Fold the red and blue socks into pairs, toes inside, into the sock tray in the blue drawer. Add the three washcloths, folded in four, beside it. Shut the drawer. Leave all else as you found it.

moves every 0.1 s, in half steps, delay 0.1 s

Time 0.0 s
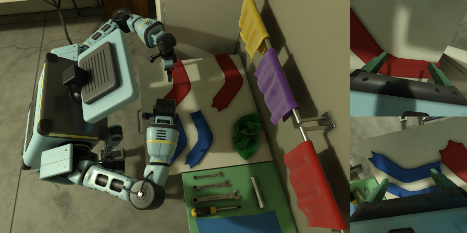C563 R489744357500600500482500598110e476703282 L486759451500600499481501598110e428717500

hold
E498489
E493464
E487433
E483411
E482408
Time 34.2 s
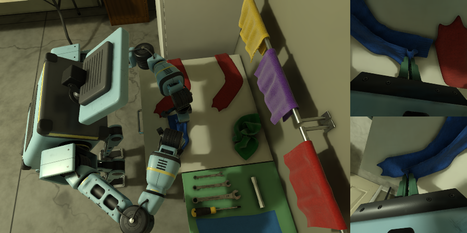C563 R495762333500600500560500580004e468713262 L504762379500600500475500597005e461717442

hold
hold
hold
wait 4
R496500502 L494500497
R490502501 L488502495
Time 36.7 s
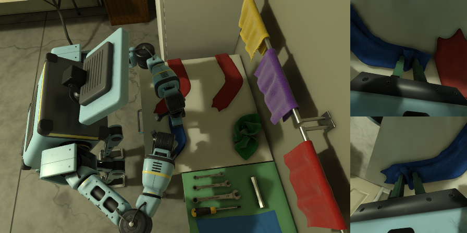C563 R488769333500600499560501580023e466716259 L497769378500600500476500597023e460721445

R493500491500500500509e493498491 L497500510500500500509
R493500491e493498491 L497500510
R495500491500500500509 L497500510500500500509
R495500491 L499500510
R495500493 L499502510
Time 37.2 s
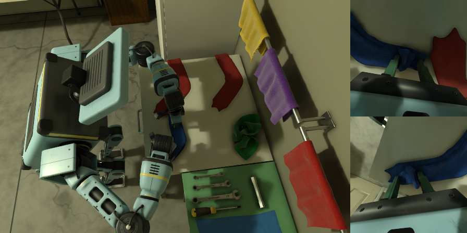C563 R486769330500600499560501580050e464716257 L496769380500600500476500597049e460721448

R496500496
hold
hold
R498496500 L500494502
R498490498 L500488502
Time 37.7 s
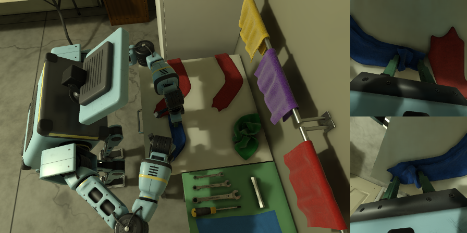C563 R486769329500600499560501580050e463716256 L496769381500600500476500597049e460721449

R498482498 L500482502
R498478498 L498478502
R498476498 L500476504
R498478498 L500478504
R500482498 L500482502
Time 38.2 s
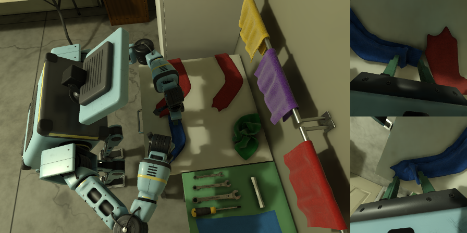C563 R485764329500600500560501580050e463714255 L496764382500600500476500597049e459719450

R500488498 L500488500
R500494498 L500494500
hold
hold
hold
R498500504500502500512 L497496510500500500486
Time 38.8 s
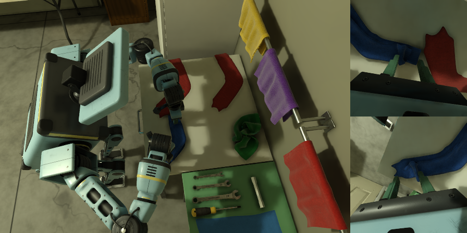C563 R485762328500600499560501580050e462713255 L496762382500600500476500597049e459717450

R495500506 L496492520
R495502510500504500500 L493488529
R495504510500506500500 L492488537
R495506510500506498500 L490488541
R495508508500504498500 L490488541500500500496
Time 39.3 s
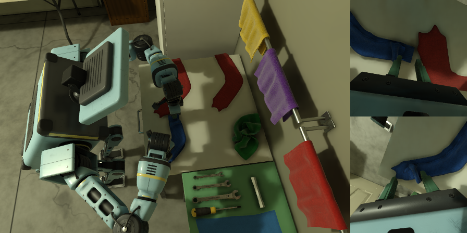C563 R484762330500600499563501578062e463713256 L495760388500600500476500597035e458717455

R498512504500504500500 L492490541e486490539
R498514500 L492492541
R500518500 L492492543
R500522500 L490494541
R500520500 L493498533
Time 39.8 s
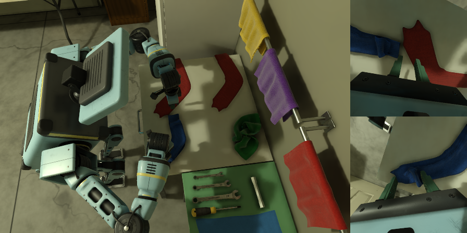C563 R483765331500600500565500576062e464715256 L492757400500600500476500597031e454715466

R500516500 L494500523
hold
hold
L500500500
hold
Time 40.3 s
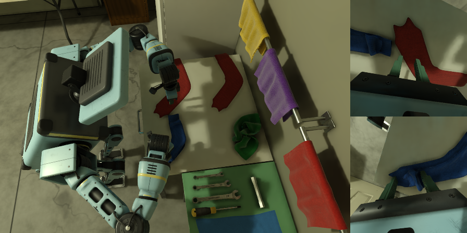C563 R483769331500600500565500576062e464716256 L491756405500600500476500597031e452716470

R500500500
R500502500
R500506500
R500506500
R500506500
R500506500
R500506500
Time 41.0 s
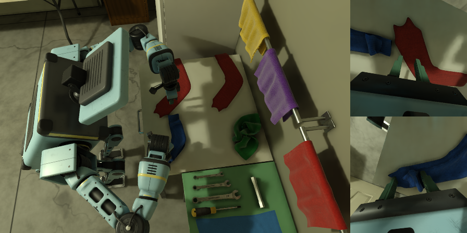C563 R483770331500600500565500576062e464717256 L491756405500600500476500597031e452716470

R500506500
R500506500500500500494
R502506500
R504506502500500502493
R504506504
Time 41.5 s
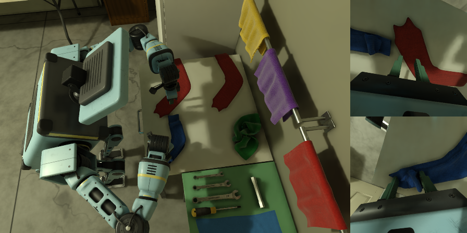C563 R484770331501600500565499576050e464717256 L491756405500600500476500597031e452716470

R504506504500500502492
R505506507
R504506504498500502495
R506506505
R504506504498500500493
